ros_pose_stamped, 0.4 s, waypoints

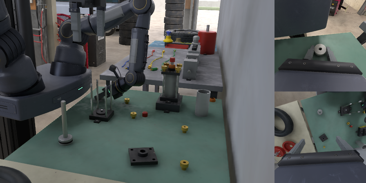R 397 -202 371, 0 0 -100, 0 100 0, 110. L 188 210 21, -84 10 -53, 12 99 0, 40. Base. Camera 814 -864 473, -36 88 -33, 92 38 3
right_pose: {position: {x: 0.3972, y: -0.2020, z: 0.3707}, orientation: {x: -0.001, y: -1.000, z: 0.000, w: 0.001}}
right_gripper: {position: 0.1100}
left_pose: {position: {x: 0.1877, y: 0.2099, z: 0.0211}, orientation: {x: -0.052, y: -0.873, z: -0.030, w: 0.485}}
left_gripper: {position: 0.0405}
base: {forward: 0.0000, left: 0.0000, turn_left: 0.000}

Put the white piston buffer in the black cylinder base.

right_pose: {position: {x: 0.3971, y: -0.2018, z: 0.3710}, orientation: {x: -0.001, y: -1.000, z: 0.000, w: 0.001}}
left_pose: {position: {x: 0.2694, y: 0.1615, z: 0.1436}, orientation: {x: -0.171, y: -0.857, z: -0.094, w: 0.477}}
left_gripper: {position: 0.0307}
base: {forward: -0.0002, left: -0.0001, turn_left: 0.000}
